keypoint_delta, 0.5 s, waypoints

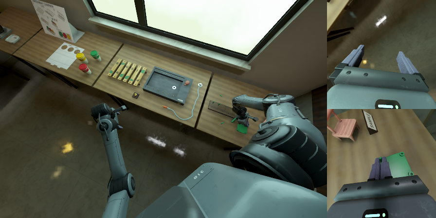R 685 886 182, 63 66 -40, -54 0 -84, 7. L -301 715 174, 1 100 1, 32 1 -95, 94. Base. Camera 915, 0 94 34, 100 0 0

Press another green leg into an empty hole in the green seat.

R494507497492506495499505507 L498500499501500500501500500 B500500500
